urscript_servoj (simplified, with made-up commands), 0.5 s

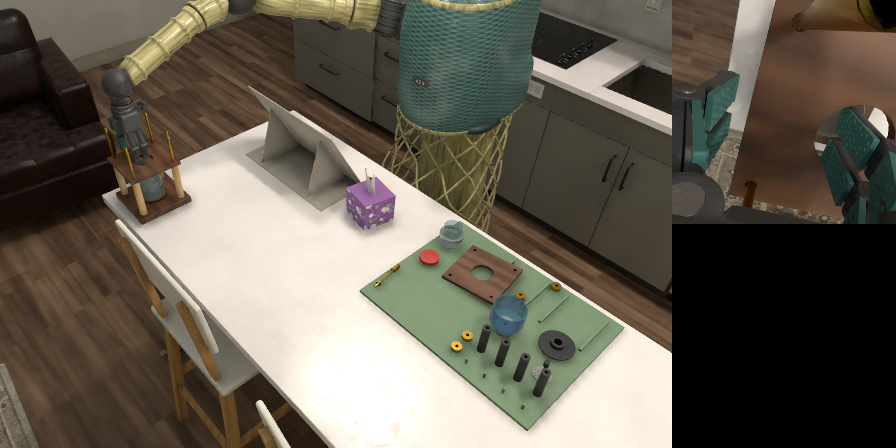R joints 108 41 43 52 124 72 9, 932 -574 173, 1 0 -100, 15 99 0, 76. Torso joints 763. Base. Camera 1684 890 1250, -57 -47 -67, -65 76 1
servoj([1.8831, 0.7161, 0.7437, 0.9113, 2.1604, 1.2564, 0.1508])
rq_move(81)
set_torso([0.763])
set_base([0.000, 0.000, 0.0000])

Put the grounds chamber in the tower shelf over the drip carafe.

servoj([1.9207, 0.7210, 0.7447, 0.9239, 2.1564, 1.2880, 0.1536])
rq_move(82)
set_base([0.000, 0.000, -0.0002])
